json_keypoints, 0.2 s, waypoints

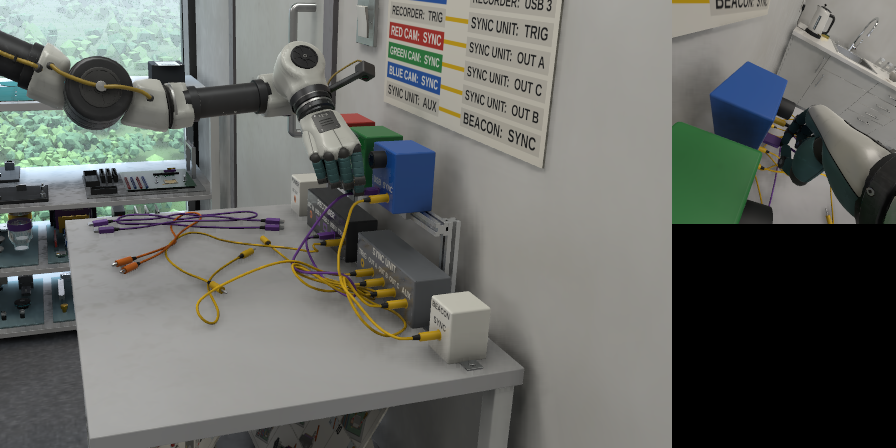R 472 -691 157, 15 -22 -96, -60 -80 9, 0, tips 14 41 107, 19 54 110, 7 45 63, -10 43 56, -22 42 51. Base. Camera -461 -1366 494, 76 57 -31, 61 -79 3
{"arm": {"points": [454.8, -665.1, 273.0, 478.4, -683.3, 156.3, 466.5, -699.2, 158.1], "thumb": [14.0, 40.8, 106.9], "index": [18.5, 54.3, 109.7], "middle": [6.8, 45.3, 62.7], "ring": [-10.1, 43.1, 56.1], "little": [-21.7, 41.7, 51.0]}, "base": [0.0, 0.0, 0.000]}

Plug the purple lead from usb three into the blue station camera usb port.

{"arm": {"points": [455.1, -665.3, 274.0, 479.6, -682.9, 157.4, 467.8, -698.9, 159.1], "thumb": [18.5, 39.7, 104.4], "index": [19.5, 54.2, 105.2], "middle": [6.3, 43.2, 71.0], "ring": [-10.1, 40.5, 62.2], "little": [-21.3, 39.6, 55.6]}, "base": [0.2, -0.2, 0.001]}
